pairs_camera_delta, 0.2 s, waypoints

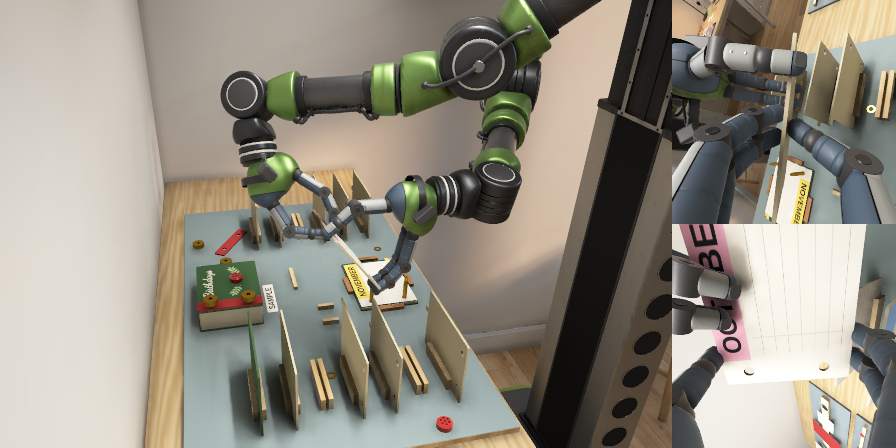R 29 50 854, -76 65 4, 60 67 44, 104, tips 0 -60 146, 12 61 147, -12 61 147. L -13 6 880, 75 66 -4, -66 75 5, 1, tips 0 11 144, 12 -8 147, -12 -7 147. Base. Camera 1484, 1 -88 -48

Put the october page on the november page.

R: position x=+4 y=+4 z=+2 rotation rx=+0.2 ry=-0.2 rz=+0.1 grip=-15 thumb thumb_x=+0 thumb_y=+16 thumb_z=+1 index index_x=+0 index_y=-14 index_z=+1 middle middle_x=+0 middle_y=-12 middle_z=+1 | L: position x=-3 y=-3 z=-1 grip=+6 thumb thumb_x=+0 thumb_y=+4 thumb_z=+0 index index_x=+0 index_y=-4 index_z=+0 middle middle_x=+0 middle_y=-4 middle_z=+0 | base forward=+0 left=+0 turn_left=+0.0
